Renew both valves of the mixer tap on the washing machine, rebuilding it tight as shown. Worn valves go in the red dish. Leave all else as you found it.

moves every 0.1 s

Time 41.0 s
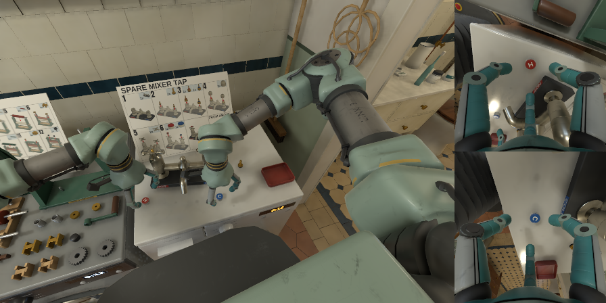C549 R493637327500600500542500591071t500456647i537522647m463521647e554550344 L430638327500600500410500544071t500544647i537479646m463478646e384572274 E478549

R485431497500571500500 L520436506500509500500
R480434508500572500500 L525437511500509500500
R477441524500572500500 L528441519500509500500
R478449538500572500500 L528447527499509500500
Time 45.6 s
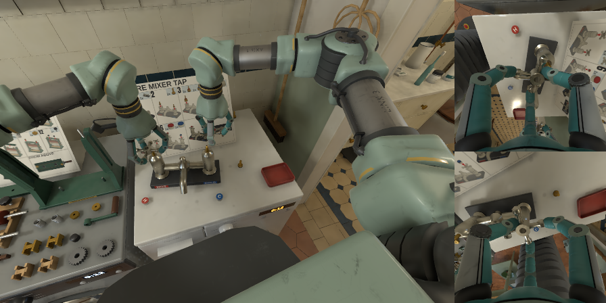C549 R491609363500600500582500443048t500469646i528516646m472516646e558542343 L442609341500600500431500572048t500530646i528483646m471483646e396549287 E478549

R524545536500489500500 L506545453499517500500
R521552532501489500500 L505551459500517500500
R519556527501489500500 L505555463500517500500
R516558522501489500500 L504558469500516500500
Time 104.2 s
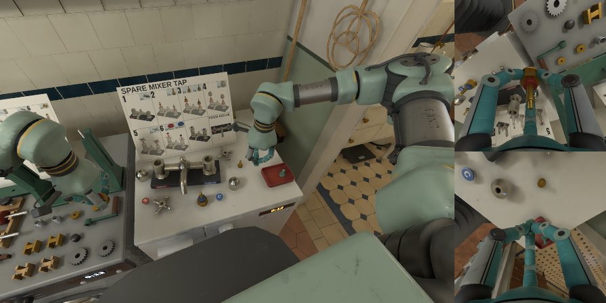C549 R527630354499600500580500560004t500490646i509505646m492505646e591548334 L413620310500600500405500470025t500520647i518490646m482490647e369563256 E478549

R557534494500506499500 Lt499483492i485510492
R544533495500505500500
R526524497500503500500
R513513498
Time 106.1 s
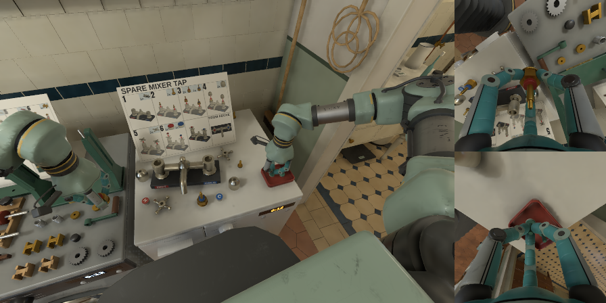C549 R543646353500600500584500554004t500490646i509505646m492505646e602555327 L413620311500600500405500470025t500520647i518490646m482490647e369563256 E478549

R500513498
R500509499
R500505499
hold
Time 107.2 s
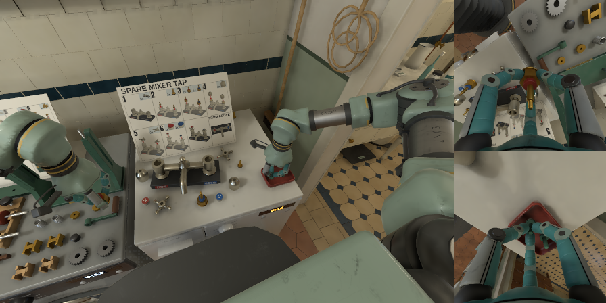C549 R543649352500600500583500555007t500488647i511506647m490505647e601557328 L413620311500600500405500470025t500520647i518490646m482490647e369563256 E478549

R500490499t500496500i504502500m497502500
R500484499t500492500i507504500m492505500e500489501
R498478500t500493500
R488473504
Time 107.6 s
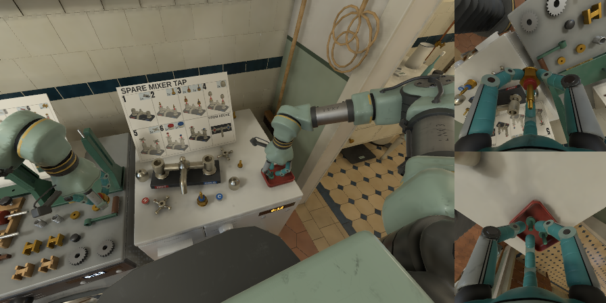C549 R543645353500600500583500556022t500481646i517509646m484509647e601555328 L413620311500600500405500470025t500520647i518490646m482490647e368562256 E478549

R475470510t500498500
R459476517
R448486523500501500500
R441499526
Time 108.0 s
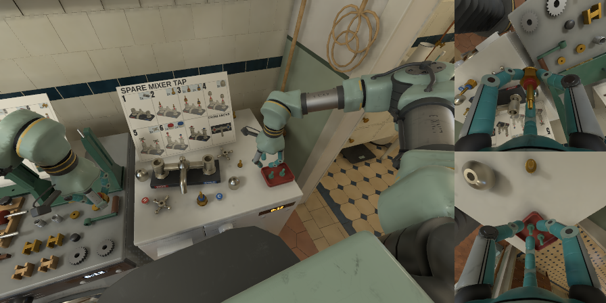C549 R533638358500600500583500556026t500479646i518510646m482511647e593551333 L413620311500600500405500470025t500520647i518490646m482490647e368562256 E478549

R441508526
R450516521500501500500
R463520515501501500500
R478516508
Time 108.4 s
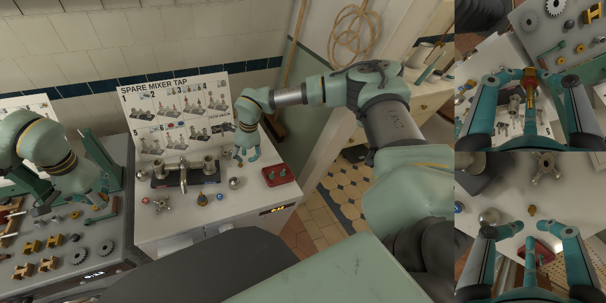C549 R517641364500600499584500555026t500479646i518510646m482511647e576554340 L413620310500600500405500470025t500520647i518490646m482490647e369562255 E478549

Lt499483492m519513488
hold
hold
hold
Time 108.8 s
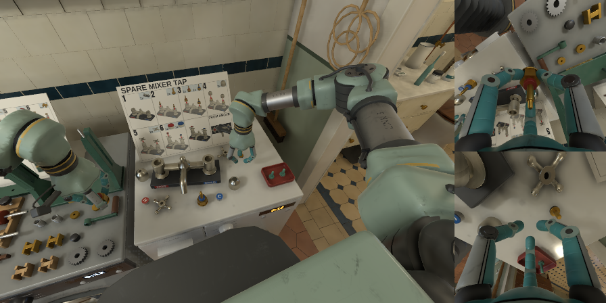C549 R513644366500600500584500554026t500479646i518510646m482511647e573556341 L413620310500600500405500470025t500520647i518490646m483490647e369562256 E478549

R500499499
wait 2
R502493515500488500500
R504489530500475500500
R505493540500466500500
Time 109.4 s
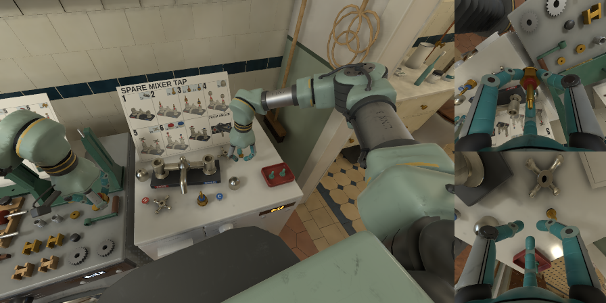C549 R514643370500600500578500562026t500479646i518510646m482511647e572555342 L413620310500600500405500470025t500520647i518490646m483490647e369562256 E478549

R505502536500466500500
R504507524500476500500
hold
hold
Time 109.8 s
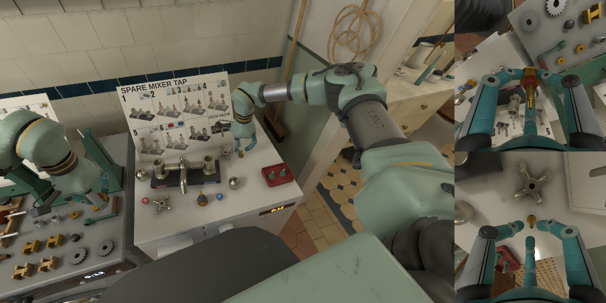C549 R515644379500600499557500582026t500479646i518510646m482511647e568556342 L413620310500600500405500470025t500520647i518490646m483490647e369562255 E478549

hold
hold
hold
hold
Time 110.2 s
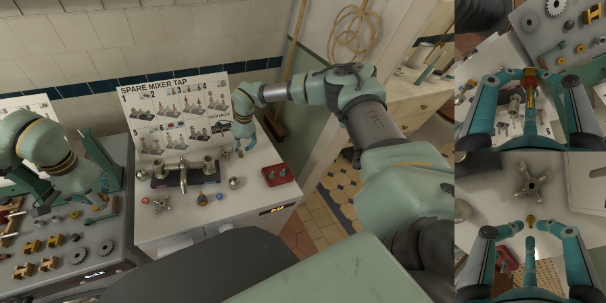C549 R515644380500600500555500583026t500479646i518510646m482511647e568556342 L413620310500600500405500470025t500520647i518490646m483490647e369562256 E478549

R500506499t500504500i496498500m504498500
R501513499t500505500m505497500
R501515499t500505500i496498500m505497500
R501512499t500505500i496498500m505497499
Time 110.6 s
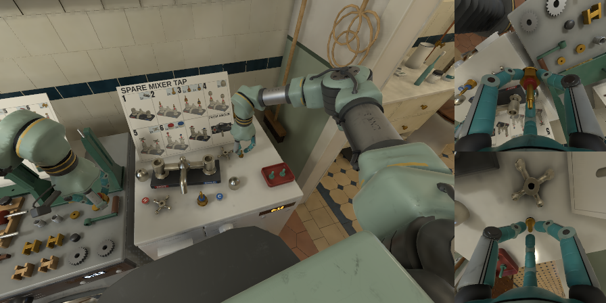C549 R515648380500600500555500583016t500484646i515508647m486508647e567558342 L413620310500600500405500470025t500520647i518490646m483490647e369562255 E478549

Rt500505500i496498500m505497499
R500502499t500505500i496498500m505497500
Rt500505500i495498500m504498500
Rt500505500i496497500m504497500
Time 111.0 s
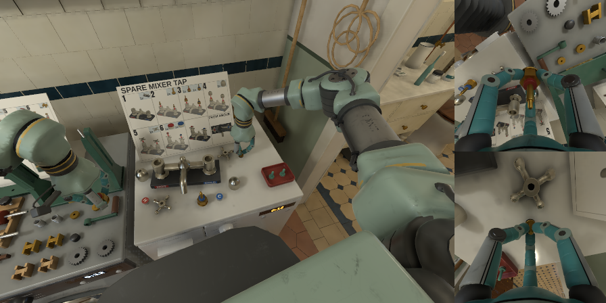C549 R515650380500600500555500583007t500489647i511506647m490506647e567559342 L413620310500600500405500470025t500520647i518490646m483490647e369562255 E478549

R501499498t500501499i499499499m502499499
Rt500505497i493496496m508495495
Rt500510494i487493491m514492491
R501498499t500513493i483491489m517490489
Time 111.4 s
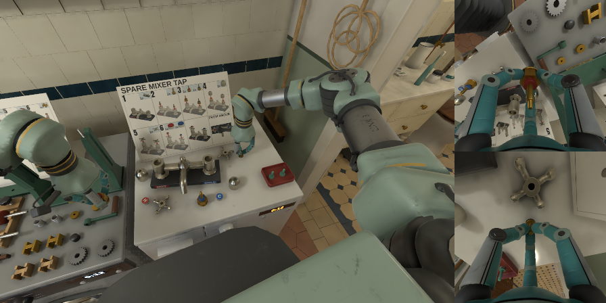C549 R515650380500600500555500583004t500491646i509505646m492505646e567559342 L413620310500600500405500470025t500520647i518490646m483490647e369562255 E478549

R500492499i484491490
R499483498
R493470493t500508496i489494494m511494494
R485460487
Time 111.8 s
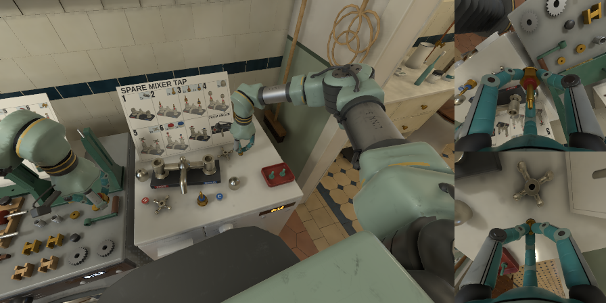C549 R514644379500600500555500583004t500491646i510505646m492505646e567557342 L413620310500600500405500470025t500520647i518490646m483490647e369562255 E478549

R474454480500499500500
R465453474m511493493
R459455469
R455459467
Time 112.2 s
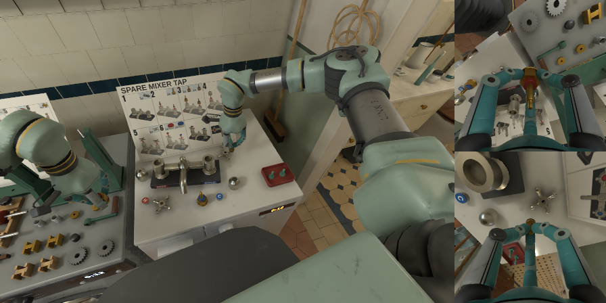C549 R503630372500600500555500584004t500491646i510505646m492505646e564548343 L413620310500600500405500470025t500520647i518490646m483490647e369562256 E478549

R454463465
R453469464
R456481466
R461493471
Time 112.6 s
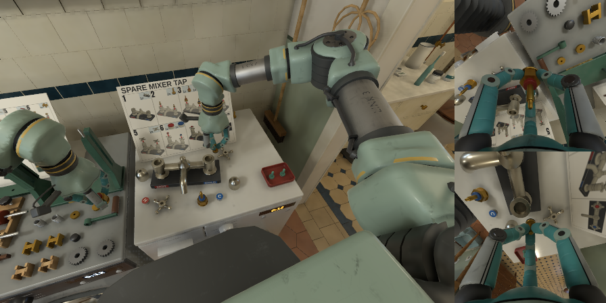C549 R488621361500600500555500584004t500491646i510505646m492505646e555542344 L413620310500600500405500470025t500520647i518490646m483490647e369562256 E478549

R475504479
R487509489
hold
hold
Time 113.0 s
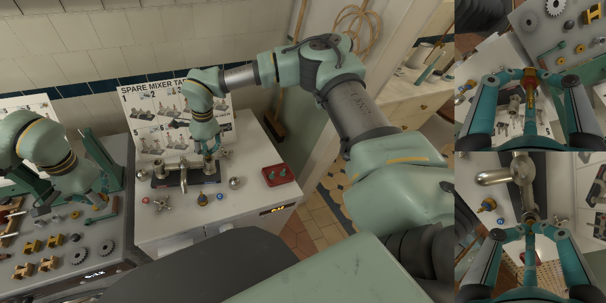C549 R483624357501600500555500584004t500491646i510505646m492505646e550543344 L413620310500600500405500470025t500520647i518490646m483490647e369562256 E478549

R502500499
hold
hold
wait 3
R502499499
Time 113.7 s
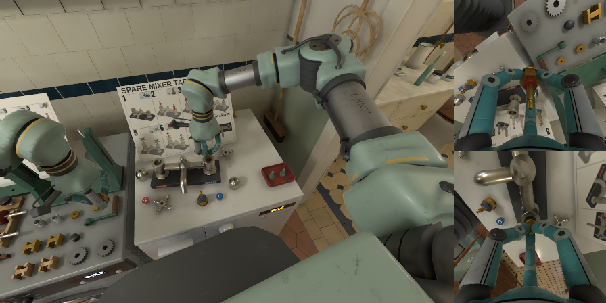C549 R483624357500600500555500584004t500491646i510505646m492505646e549543344 L413620310500600500405500470025t500520647i518490646m483490647e369562256 E478549

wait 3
R501499499
hold
R501500498
R501502498
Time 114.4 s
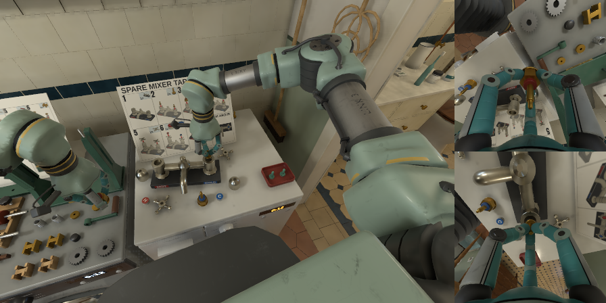C549 R483624357500600500555500584004t500491646i510505646m492505646e550544344 L413620310500600500405500470025t500520647i518490646m483490647e369562256 E478549

R501504498
R501506498
R501506499
R501507499
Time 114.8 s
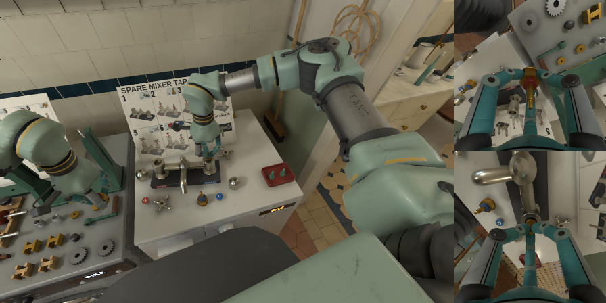C549 R483626357500600500555500584004t500491646i510505646m492505646e549545344 L413620310500600500405500470025t500520647i518490646m483490647e369562256 E478549

R501506499
R501506499
R501506499
R501505499
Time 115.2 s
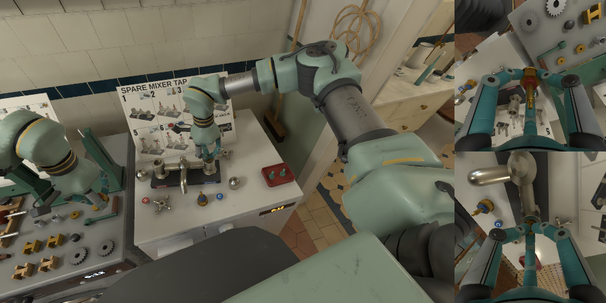C549 R483628357500600500555500584004t500491646i510505646m492505646e549546344 L413620310500600500405500470025t500520647i518490646m483490647e369562256 E478549

hold
hold
hold
Rt500505497i493496496m507495496
R502499499500499500500t500501499i498499499m502499499
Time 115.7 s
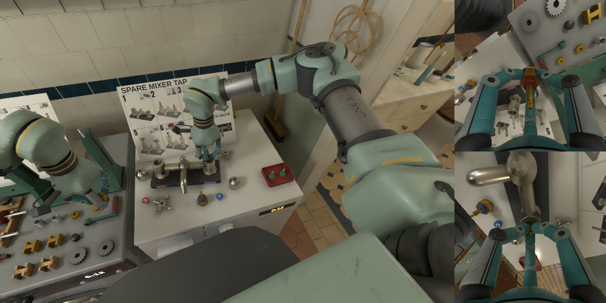C549 R483629357500600500555500584004t500490646i510505646m492505646e549547344 L413620310500600500405500470025t500520647i518490646m483490647e369562256 E478549

R502499499500498500500t500499500i501501500m499501500
Rt500498500i502501500m498501500
R501495499t500497500i503502500m497502500
R501490499t500495500i504503500m495503500
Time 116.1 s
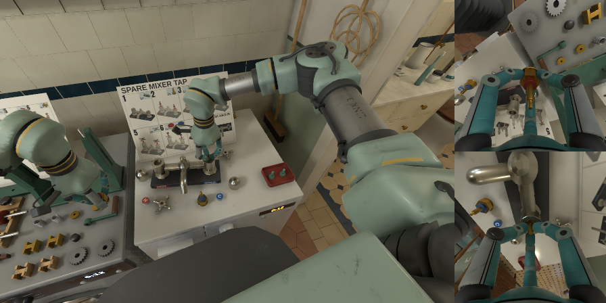C549 R484629357500600500553500585010t500487646i512507646m489506647e549547344 L413620310500600500405500470025t500520647i518490646m483490647e369562256 E478549

R501484499t500491500i507504500m492504500
R501479500i505503500 Lt499483491m519513489
R505475511502503502500
R509475525503507504500
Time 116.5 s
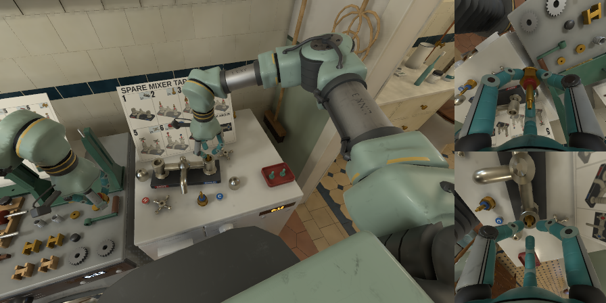C549 R484623359500600501554500584025t500479646i518510646m482510647e550543344 L413620310500600500405500470024t500520646i518490646m483490647e369562256 E478549

R514483541505511506500m499501500
R517492552505513507500
R520503557505513508500
R521510558505513508500
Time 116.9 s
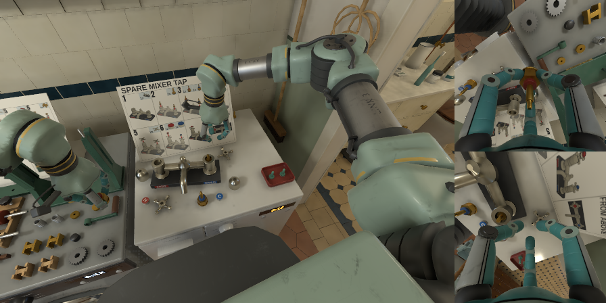C549 R489621375492600506565500576026t500479646i518510646m482510647e556543344 L413620310500600500405500470024t500520646i518490646m483490647e369562256 E478549

R520516557505513508500
R519520554505513508500
R516523545504512508500
R512524534503510507500 Lt499483492
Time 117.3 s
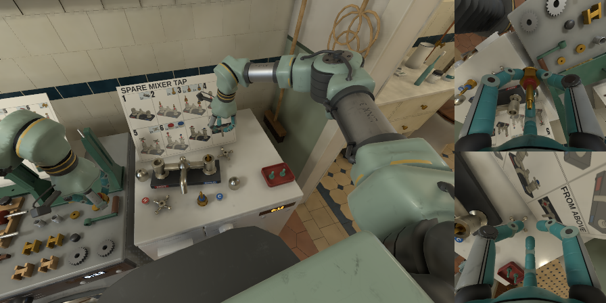C549 R494627392485598512575504566026t500479646i518510646m482511647e558551344 L413620310500600500405500470024t500520646i518490646m483490647e369562255 E478549

R507517519
R504509508502503502500
hold
hold
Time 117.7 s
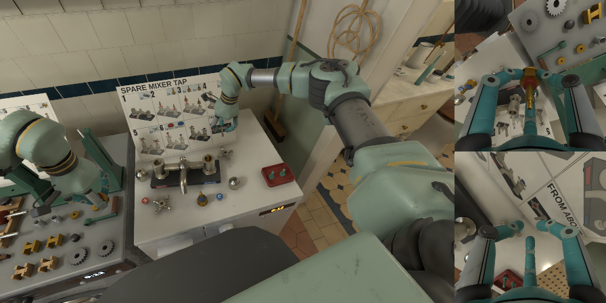C549 R495631396483598514578505563026t500479646i518510646m482511647e558555344 L413620310500600500405500470024t500520646i518490646m483490647e369562255 E478549

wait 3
R500498499
hold
R499498498
hold
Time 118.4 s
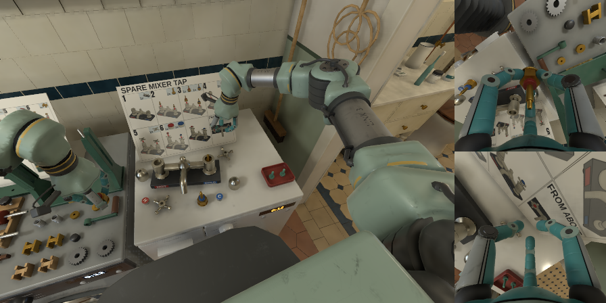C549 R495631396483597514578504563026t500479646i518510646m482511647e558555344 L413620310500600500405500470024t500520646i518490646m483490647e369562255 E478549

R500498498
hold
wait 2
R502498499500501500500 L501498500 B500500501
R504498499 L502498501 B500499503
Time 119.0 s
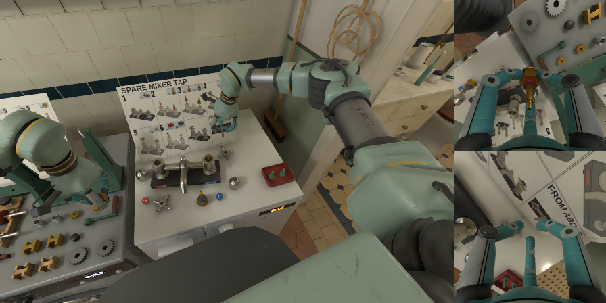C549 R495631396483597514578504563026t500479646i518510646m482511647e558555344 L413620310500600500405500470024t500520646i518490646m483490647e369562255 E478549

R506499499 L502498502500501500500 B500499504
R508499499500501500500 L503498503 B499499505
R509499499500502500500 L504498504500502500500 B499499507
R510498498 L505498505501502500500 B499498509
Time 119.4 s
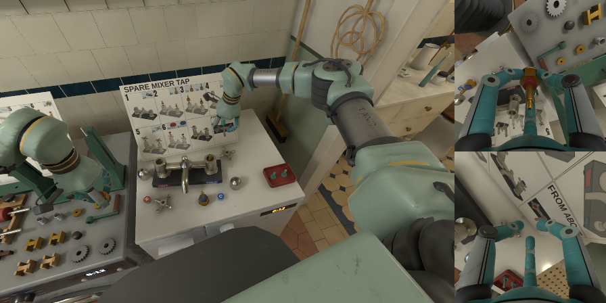C549 R497631396483598514578505562026t500479646i518510646m482511647e560555343 L414620311500600499404500471024t500520646i518490646m483490647e370562257 E478549

R512498498500502500500 L506498506501503500500 B499498510
R514499499500503500500 L506498508 B499498511
R516499499500503500500 L507498508500503500500 B499498512
R517498499500504500500 L507498509500503500500t499484492i484510492 B499497514
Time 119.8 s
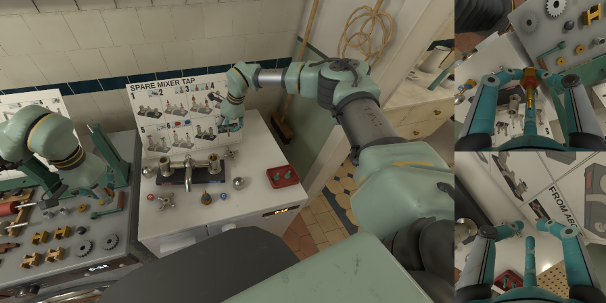C549 R501631396483598515580505559026t500479646i518510646m482511647e563555343 L415620314500600500404500473024t500520646i518490646m483490647e371562259 E478549

R519498499500504500500 L508498510500504500500 B498497515
R520498499500504500500 L509498511500504500500 B498497516
R522499498500504500500 L511498511500504500500 B498497517
R522499498500504500500 L511498512500504500500 B499497518
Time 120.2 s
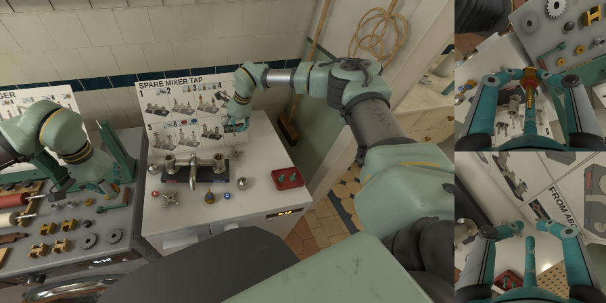C549 R508631396484597516583505555026t500479646i518510646m482511647e569554342 L418620318500600500402500478025t500520646i518490646m483490647e373562264 E478549

R524499498500505500500 L511498513500505500500 B498496520
R525499497500505500500 L511498514500505500500 B498496520
R526498497500505500500 L512498514501505500500 B498496522
R528498496500505500500 L514497514501506500500 B498496522
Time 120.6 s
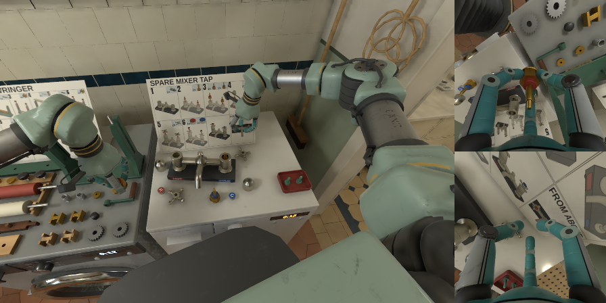C549 R516631396485597516586505551026t500479646i518510646m482511647e575554340 L422620323500600500401500484025t500520646i518490646m483490647e377562269 E478549

R528498496500506500500 L514498515501506500500 B498495523
R529498495500506500500 L515498515500506500500 B498495523
R529498494500506500500 L516498516500506500500 B498496525
R530499494500506500500 L516498516500506500500 B498496525
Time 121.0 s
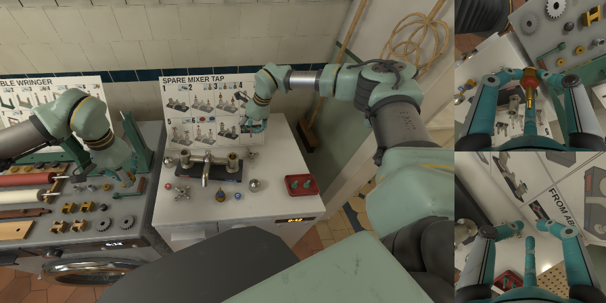C549 R525631395486597517589505545026t500479646i518510646m482511647e583553337 L427620328500600500400500491025t500520646i518490646m483490647e381561274 E478549

R530498493500506500500 L516498515500506500500 B498495526
R530498493500506500500 L516498515501506500500 B497495526
R531498492500507500500 L518498515501506500500 B497495526
R532498491500507500500 L519498515501507500500 B497495526
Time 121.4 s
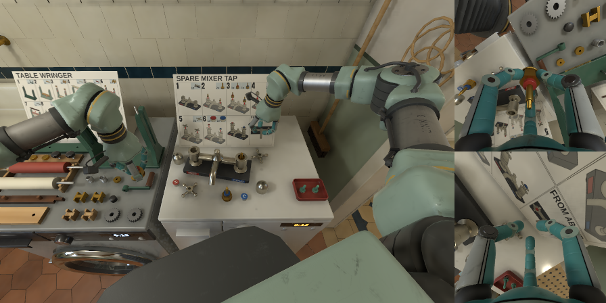C549 R535631393487597518592505539026t500479646i518510646m482511647e591553334 L432620334500600500400500497025t500520646i518490646m483490647e386561280 E478549

R532498490500507500500 L518498515500507500500 B498494527
R531499491500507500500 L518498515500507500500 B498495527
R531499490500507500500 L519498515500507500500 B498495527
R531499489500506499500 L519498514500507500500 B497495527
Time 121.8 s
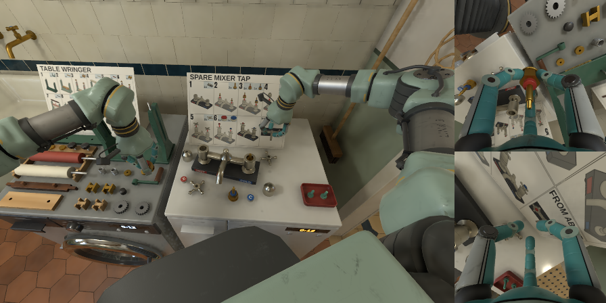C549 R544631391488597519595505532026t500479646i518510646m482511647e597553330 L437620339500600500400500504025t500520646i518490646m483490647e392560284 E478549

R531498488500506499500 L519498513501506500500 B497494527
R531497487500506500500 L520498512501506500500 B497495526
R530498487500507500500 L521498512501506500500 B498495526
R529498487500507500500 L520498512500507500500 B498495526
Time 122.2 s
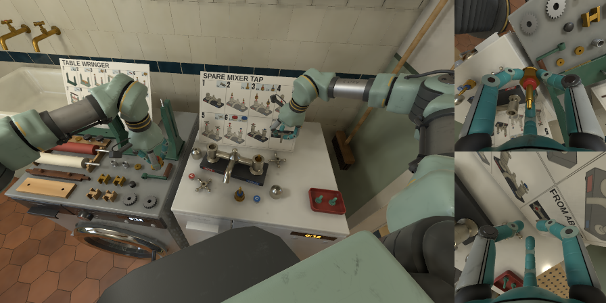C549 R555631387490597520597505524026t500479646i518510646m482511647e606553324 L445620344500600500401500512025t500520646i518490646m483490647e399559290 E478549

R528498487500507500500 L519498512500507500500 B498495526
R528499487500506500500 L519498511500507500500 B497495525
R527498486500506500500 L519498510500506500500 B498495524
R526498485500506500500 L519497509501506500500 B498495524
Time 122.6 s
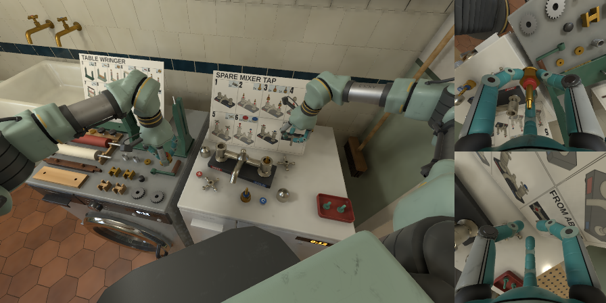C549 R564631383491597521598505518026t500479646i518510646m482511647e612553318 L451620348500600500402500520025t500520646i518490646m483490647e406559293 E478549

R525498486500506500500 L519497509501506500500 B498496523
R524499486500506500500 L518498508500505500500 B498496523
R523498486500505499500 L517498507500505499500 B498496521
R522498486500505499500 L517498507500505499500 B498496521
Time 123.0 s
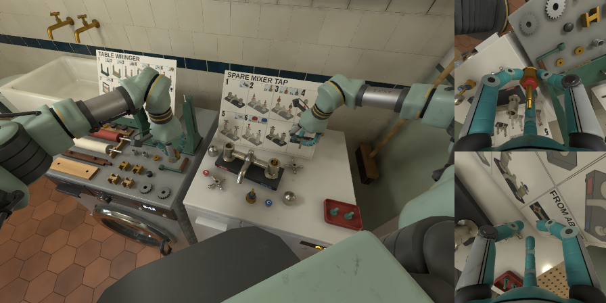C549 R572631379493597521599505511026t500479646i518510646m482511647e617553312 L457620351500600500403500525025t500520646i518490646m483490647e412558296 E478549

R521498487500505500500 L516498507501505500500 B498496520
R519498487500505500500 L516498505501505500500 B498497519
R518498487500504500500 L515498505500504500500 B498497517
R517498487500504500500 L514498504500504500500 B498497516
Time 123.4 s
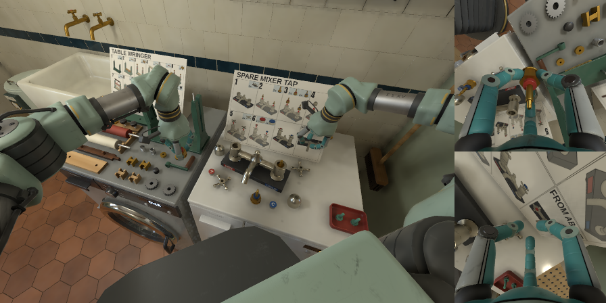C549 R578631376494597521600505507026t500479646i518510646m482511647e621553308 L461620353500600500405500530025t500520646i518490646m483490647e416558298 E478549

R515498488500504500500 L512498504500504500500t499484493i483510491 B499497515
R514498489500504500500 L512498503 B499497514
R512499490500503500500 L511498503500503500500 B499497513
R511498491500503500500 L509498502500503500500 B499498511
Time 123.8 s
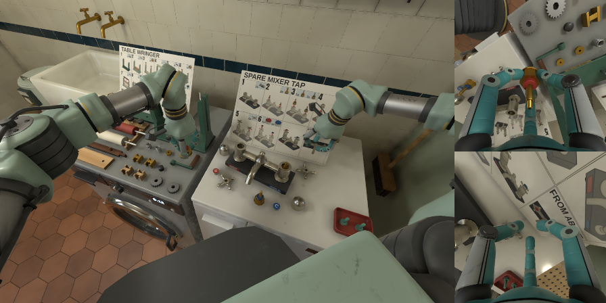C549 R583631372495597522600505502026t500479646i518510646m482511647e624554303 L466620355500600500406500534025t500520647i518490646m483490647e421557300 E478549

R510498491 L509498501 B499498510
R509498492500502500500 L507498501501502500500 B499498509
R507498493 L506498500501502500500 B499499508
R506498494500502500500 L505498500 B499499505
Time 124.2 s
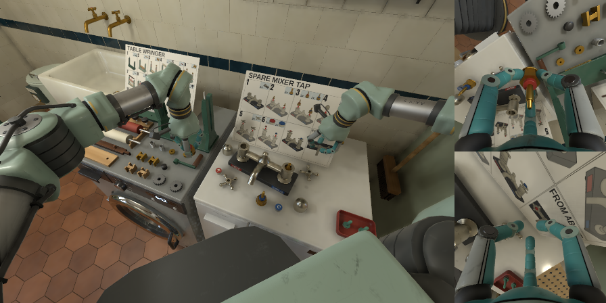C549 R586631371495597522600505500026t500479646i518510646m482511647e626554301 L468620356500600500407500536025t500520647i518490646m483490647e424557300 E478549

R504498495 L503498500500501500500 B500499504
hold
L502498499 B500500502
L500498498500501500500
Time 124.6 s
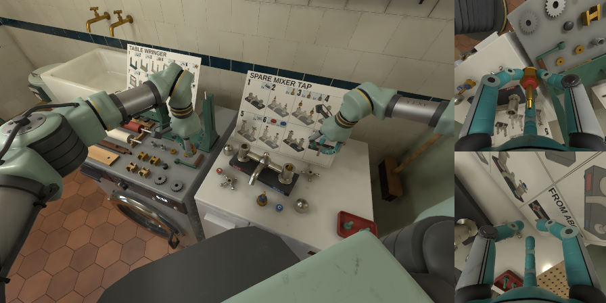C549 R587631370495598522600505499026t500479646i518510646m482511647e627554299 L469620356500600500407500537025t500520647i518490646m483490647e425557300 E478549

hold
R500498497
R500498498
hold
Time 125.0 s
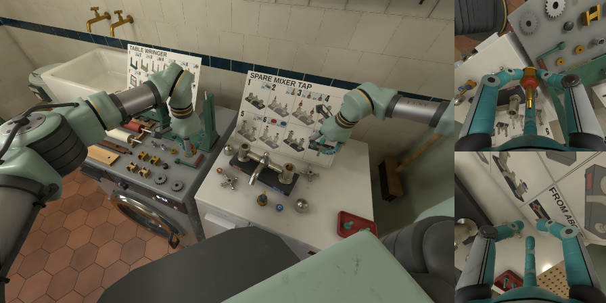C549 R587631370495598522600505499026t500479646i518510646m482511647e627554299 L469620356500600500407500538025t500520647i518490646m483490647e425557301 E478549

hold
R511488494501504501500
R524479490503508502500
R543475487504513504500
R556480487505515505500
